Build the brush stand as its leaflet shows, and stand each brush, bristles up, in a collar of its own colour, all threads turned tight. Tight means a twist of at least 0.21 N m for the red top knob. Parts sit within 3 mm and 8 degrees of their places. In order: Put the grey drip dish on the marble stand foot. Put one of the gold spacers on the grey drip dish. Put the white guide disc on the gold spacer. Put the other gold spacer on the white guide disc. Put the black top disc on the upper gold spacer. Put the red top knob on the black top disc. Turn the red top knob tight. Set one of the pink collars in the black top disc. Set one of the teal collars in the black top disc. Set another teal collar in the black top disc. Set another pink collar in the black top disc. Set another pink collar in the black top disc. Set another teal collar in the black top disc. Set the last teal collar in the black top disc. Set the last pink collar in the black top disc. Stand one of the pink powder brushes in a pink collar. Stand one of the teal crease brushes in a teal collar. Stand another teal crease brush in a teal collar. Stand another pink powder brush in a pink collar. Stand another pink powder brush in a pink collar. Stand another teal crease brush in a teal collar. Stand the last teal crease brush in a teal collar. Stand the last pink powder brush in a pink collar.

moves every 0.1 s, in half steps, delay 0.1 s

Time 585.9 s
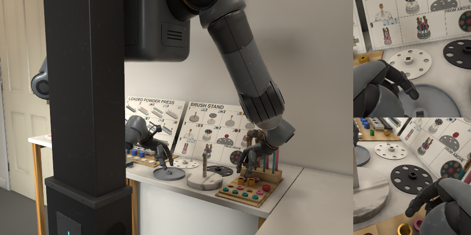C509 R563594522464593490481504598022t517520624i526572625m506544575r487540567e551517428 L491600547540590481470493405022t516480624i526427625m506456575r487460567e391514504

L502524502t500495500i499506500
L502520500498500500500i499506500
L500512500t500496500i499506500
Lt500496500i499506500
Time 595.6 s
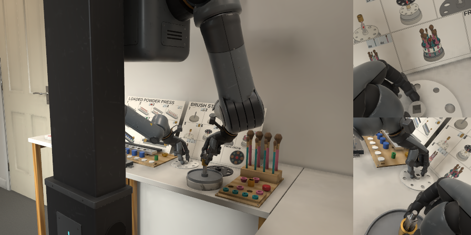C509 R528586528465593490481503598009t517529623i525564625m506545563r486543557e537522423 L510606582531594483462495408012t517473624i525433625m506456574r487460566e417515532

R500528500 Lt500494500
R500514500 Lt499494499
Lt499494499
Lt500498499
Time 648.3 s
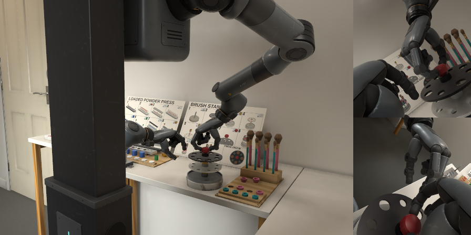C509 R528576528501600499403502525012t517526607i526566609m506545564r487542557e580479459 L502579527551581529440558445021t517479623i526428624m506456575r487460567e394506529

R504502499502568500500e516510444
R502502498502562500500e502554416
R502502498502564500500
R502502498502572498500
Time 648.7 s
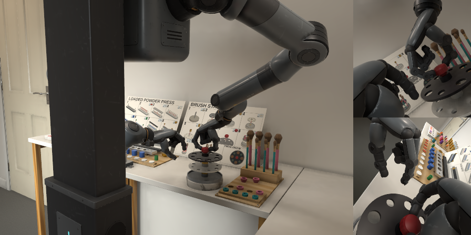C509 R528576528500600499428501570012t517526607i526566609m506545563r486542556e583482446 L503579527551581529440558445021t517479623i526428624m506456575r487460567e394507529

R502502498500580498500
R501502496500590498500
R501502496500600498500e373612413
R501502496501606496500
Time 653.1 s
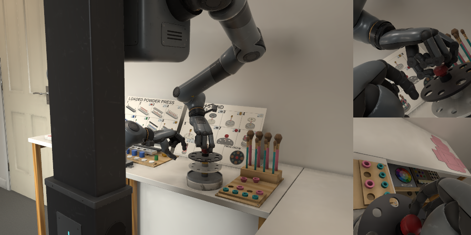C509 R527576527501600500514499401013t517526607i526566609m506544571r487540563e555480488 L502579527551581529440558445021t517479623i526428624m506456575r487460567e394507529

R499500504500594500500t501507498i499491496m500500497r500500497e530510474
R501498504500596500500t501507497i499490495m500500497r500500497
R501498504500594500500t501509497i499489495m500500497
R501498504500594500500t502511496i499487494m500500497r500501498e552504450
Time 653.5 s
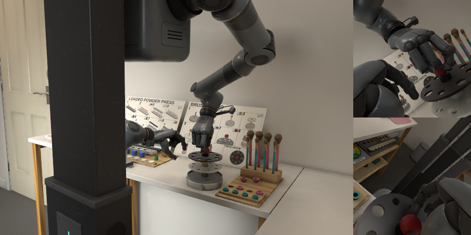C509 R527576527501600500453500411012t517526607i526566609m506544568r487540560e561482481 L503579527551581529440558445021t517479623i526428624m506456575r487460567e394507529

R501498504500594500500t503512496i499486493m500500497
R502498502500594500500t503513495m500501498r500501499
R503498503500594500500m500501498r500501499e554494432
R504500501500594500500t503516494i499483492r500501499
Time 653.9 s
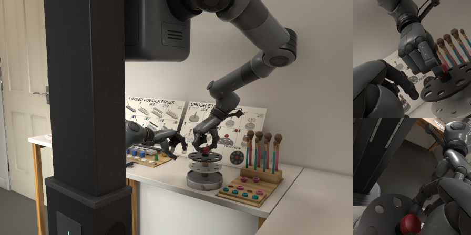C509 R527576528501600500404501472012t517526607i526566609m506545564r487541558e573483468 L503579527551581529440558445021t517479623i526428624m506456575r487460567e394506529

R504500501500592500500r500501499
R504500501500584500500e533478450
R504502499500578500500e525490450
R504502499500566500500e513518439 L508504500
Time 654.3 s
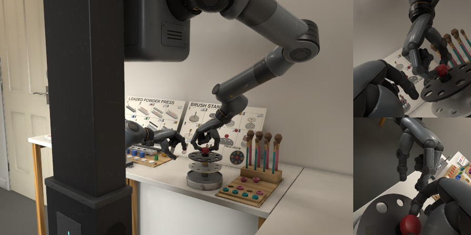C509 R528576528501600499407501538012t516526608i526566609m506545563r486542557e582480455 L502579527551581529440558445021t517479623i526428624m506456575r487460567e394507529

R502500498500554500500 L525508499
R502500500500546500500 L531512497
R502500500500544500500 L528514496e527514500
R502500500500544500500 L519514498
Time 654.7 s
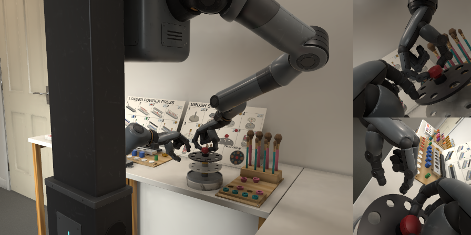C509 R528576528500600500430501571012t515526608i526565609m506545563r486542557e583485443 L507581526551581529440558445021t517479623i526428624m506456575r487460567e397509528

R502502500500544500500 L508516500
R502502500500544498500 L500514498
R502500498500544498500
R500502498500552500500 Li500502500
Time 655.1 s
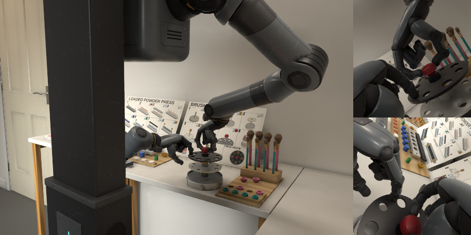C509 R528576528500600500457500590012t515526608i526565609m506545563r486542557e576497430 L509583526551581530440558445022t517479623i526426625m506456575r487460567e400511528

R502502498500566500500
R502500498500558500500
R502500498500530498500 Li500503500
R502502500500508498500
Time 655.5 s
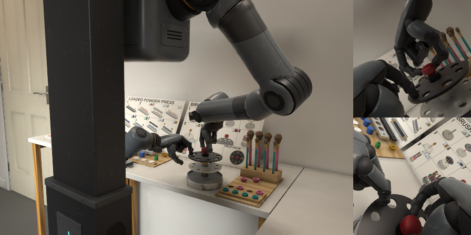C509 R528576528500600500496500600012t514527608i526565609m506545563r486542557e562510420 L509583526551581530440558445022t517479623i526426625m506456575r487460567e400511528

Rt507516493i499483490 Li500504500
hold
R500502498500512500500 Li500504500
R500502498500536500500 Li500504500
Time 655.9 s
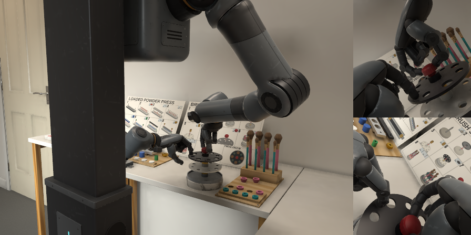C509 R528576528500600501498499600012t514527608i526565609m506545563r486542557e560511420 L509583526551580530441558445021t517479623i526427625m506456575r487460567e400511528

R498502498500552500500 Li500504500
R498500498500558500500 Li500504500
R498500498500546500500e447524499
R500500498500524500500 Li500505499
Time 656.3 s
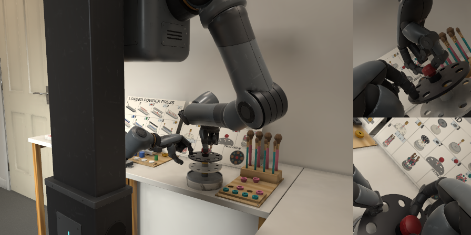C509 R528575528500600501534499594012t514527607i526565609m506545563r486542557e548518417 L509583526552580530441559445021t517479623i526427626m506456575r487460567e400511528

hold
hold
hold
R500502498500524500500t509516494 L498504498i500505499
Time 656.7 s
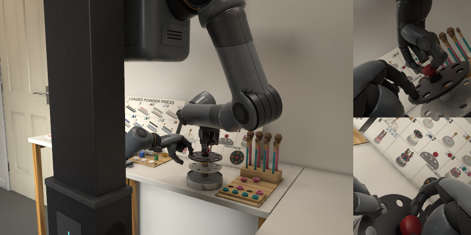C509 R528575528500600501539499592012t514527607i526565609m506545563r486542557e545519418 L509583526552580530441559445021t517479623i526428625m506456575r487460567e400511528

R500502498500550500500
R499502496500558500500
R498502498500554500500
R498502498500536500500
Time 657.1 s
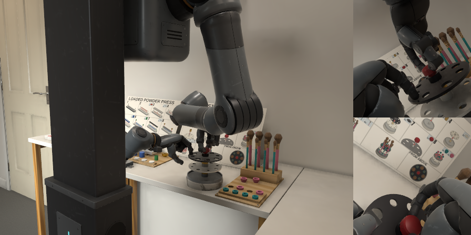C509 R528575528500600501563499577012t515527608i526565609m506545563r486542557e535523419 L509583526551580530441559445021t517479623i526428625m506456575r487460567e400511528

hold
Li500506499
hold
R498502498500506500500
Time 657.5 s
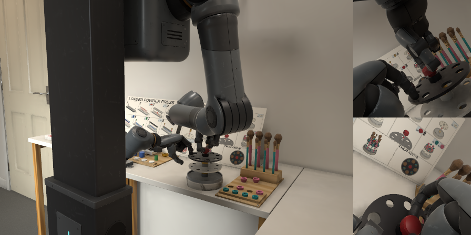C509 R528575528500600501574499567012t515527608i526565609m506545563r486542557e530524421 L509583526551580530441559445021t517479623i526428625m506456575r487460567e400511528

R498502498500526500500e478506516
R498502498500548500500e474506533
R498500498500558500500e474504544
R498500498498556500500
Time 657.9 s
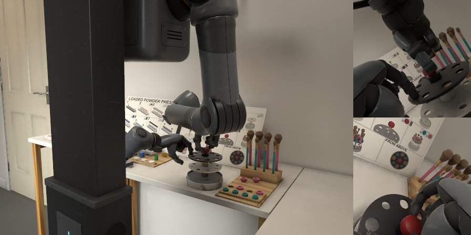C509 R528575528500600502588499548012t514527608i526565609m506545563r486542557e527525424 L509583526551580530441559445021t517479623i526428625m506456575r487460567e400511528

R498500500498534500500
R498500500500514498500
Rt511517492
hold
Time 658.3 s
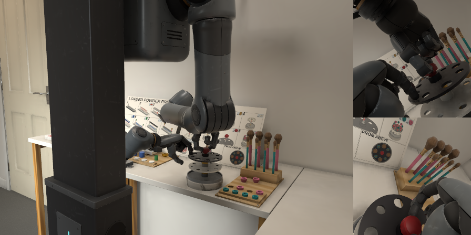C509 R528575528500600501596499529012t513527608i526565609m506545563r486542557e522525430 L509583526552580530441559445021t517479623i526428625m506456575r487460567e400511528

Rt508513495i499486493 Li500506498
R500502498t503504499i499495498
R500504498t500499500i500501500
Rt500498500
Rt500497500i500502500 Li500506499
Rt500497500i500502500 Li500506500
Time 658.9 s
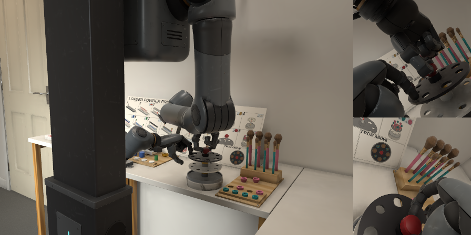C509 R528575527500600502596499529013t513526607i526567610m506545563r486542557e522525430 L509583526552580530441559445020t517479623i526429624m506456575r487460567e401511528

R500498502t501495500i501506500m500500502r500499502
R500482502t503497500m500499506r500499505
R504468501t503500500i500501499m500500506r500499505 Li500505499
R528468502t503501500m500500506r500499506 Li500504499
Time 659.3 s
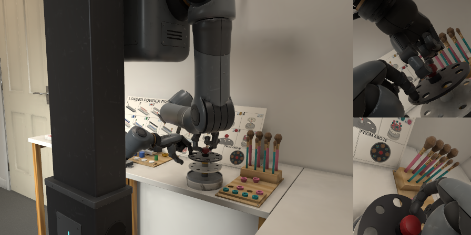C509 R528574528501600502596499528020t514521607i526572610m506545565r487542559e522525430 L509583526552580530441559445020t517479623i526429625m506456575r487460567e400511528

R559476502m500500506r500499505e533498497 L498506498
R585486506500500498500r500499504e556494498
R599498507m500499503e556492498 L500504498
R599514505m500500502r500500501e546492498 Li500505500
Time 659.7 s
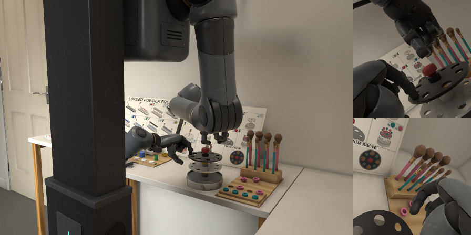C509 R536569528501600502596499528019t516522607i526570609m506544572r487540565e528525429 L509583526552580530441559445021t517479623i526429625m506456575r487460567e400511528

R587530504500500498500t501500500m500500501r500500501e535492497
R567556504503500497500e524494501
R549580502e515496505 Li500504499
R538592502e510498512
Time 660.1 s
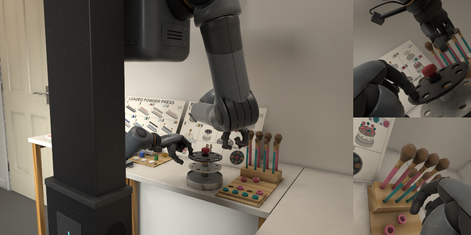C509 R556573529502600502596497528018t517522607i526570609m506544575r487540566e536523429 L509583526552580530441559445020t517479623i526429625m506456575r487460567e400511528

R530588502502500498500e504498519 Li500504499
R522572501e502498519
R514548501502500498500e501498515
R506524499e500500508 Li500503499
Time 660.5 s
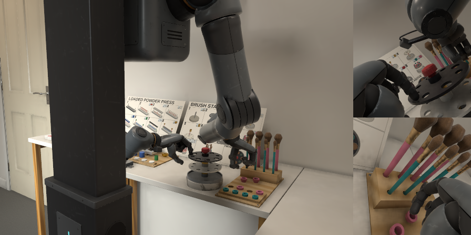C509 R565594530503600503596496528018t518522607i526570609m506544575r487540567e538522433 L509583526552580530441559445020t517479623i526429625m506456575r487460567e400511528

hold
hold
R500500500 Li500503500
R500502500 L498504498
R502512500 L499504496
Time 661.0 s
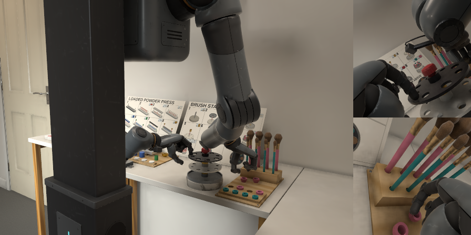C509 R566597530504600503596495528018t518522607i526570609m506544575r487540567e538522434 L509583526551580530441558445021t517479623i526429625m506456575r487460567e400511528

R505522503 L499504496
R505526503
R504526501t500503500i500497500
R502526498t500505500i500495500
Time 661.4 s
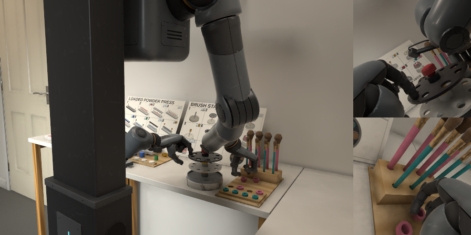C509 R566601530504600503596495528018t518522607i526570609m506544575r487540567e538522436 L509583525551580530441558445021t517479623i526428625m506456575r487460567e400511528

R502522500
R500512500i500495500
Rt500502500i500495500
R502502500498500500500i500495500
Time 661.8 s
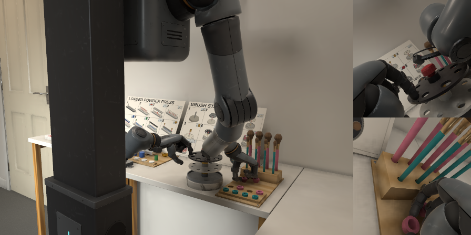C509 R567605530504600504596495528011t518527608i526565609m506544575r487540567e537522438 L509583525551580530441558445021t517479623i526428625m506456575r487460567e400511527

Rt500499500i500499500
R500500500t500501499i500498499m500500498r500500498
Ri500499498m500500497r500500497 Li500504499
Rt501505499i500496499
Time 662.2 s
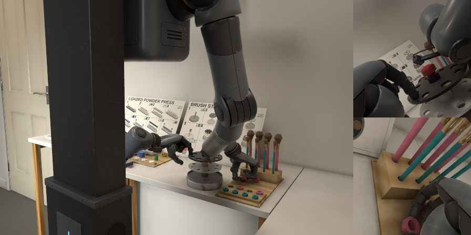C509 R567605530504600503596495528010t517527607i525563609m506544574r487540566e537522438 L509583525551580530441558445021t517479623i526428625m506456575r487460567e400511528

Ri500496499m500500497r500500497
Rm500500497r500500497 L498502498
R500492500m500500497 L492492498
R500482500m500500497r500500497 L483482504498500502500i500504500
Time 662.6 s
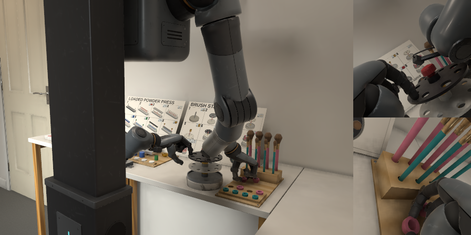C509 R567605530504600503596495528009t517527608i525562609m506544570r487540562e537522438 L509583525551581530440558445020t517479623i526429625m506456575r487460567e400511527

R497470497500498500500 L465476521491498502500i500501500
R487456493500492500500t500503499m500500497r500501498 L453472539484494507500i500498500
R476440487500484500500e515500448 L451468565472490515500i500497500
R465424480500476500500e520496437 L458466583463486521500
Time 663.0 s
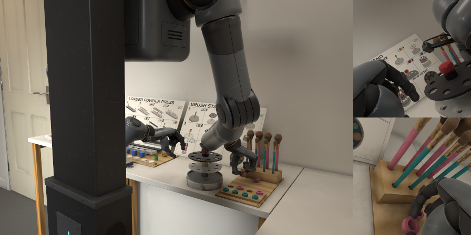C509 R565597529504600503595495532009t517528608i525563609m506544567r487541559e538522434 L501578531547585523440550438019t517479623i526431624m506456575r487460567e393505531

R460418475500470500500r500501499e519492432 L464466591460484522500
R458414475500468500500e520488437 L467466589459484522500e480420555
R458412475500468500500e522486443 L465468585461486520500e489416559
R458414477500468500500 L467472577465486519500
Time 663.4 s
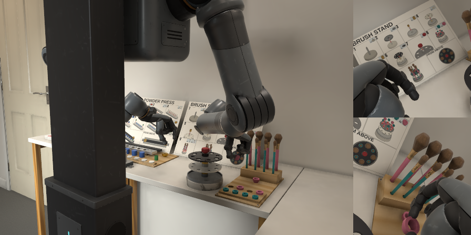C509 R556578524504600504585495552009t517528608i525563609m506544566r487542558e542521419 L492571550530595499442518421020t517479623i526429624m506456575r487460567e385489541

R454420478498468502500 L473478560472488515500
R449426481498468502500 L481484539481492510500
R439440487500468500500 L490494518490496506500
R430458493500470500500e512492492
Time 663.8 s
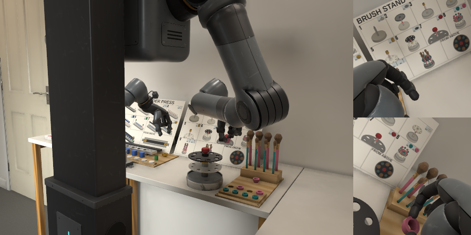C509 R545562519503600504570495571009t517528608i525563609m506544566r487542558e546517410 L487567561521596484447498415020t517479623i526429624m506456575r487460567e385475549

R420474501500470500500 L500500502
R414490510500468500500
R418508519500468502500
R433522527500468502500
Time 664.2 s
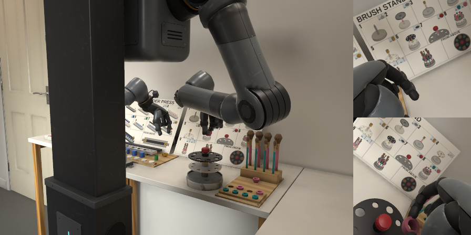C509 R527557520502600505551495586009t517528608i525563609m506544566r487542558e546517410 L487567562521596483447497415020t517479623i526429624m506456575r487460567e385474550

R452538535500468500500
R470550543500470500500
R488560548500472502500e521498545
R502566549500472502500
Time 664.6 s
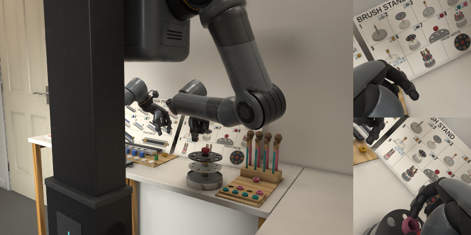C509 R518564527502600505532495595009t517528608i525563609m506544566r487542558e547518417 L487567562521596483447497415020t517479623i526429624m506456575r487460567e385474550

R508554541502478502500
R507534526502486502500
R504518511
hold
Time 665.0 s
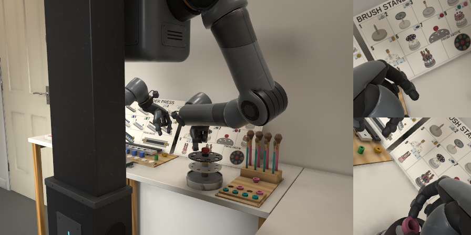C509 R519576535500600504516496599009t517528608i525563609m506544566r487542558e551518426 L487567562521596483447497415020t517479623i526429624m506456575r487460567e385474550

hold
R500500500
R500502500
R498510498500500498500
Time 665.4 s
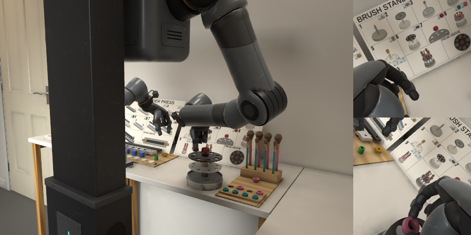C509 R519576536500600505515495599009t517528608i525563609m506544566r487542558e551518426 L487567562521596483447497415020t517479623i526429624m506456575r487460567e385474550

R497518495503500497500
R497518495
R498514500
R500508500
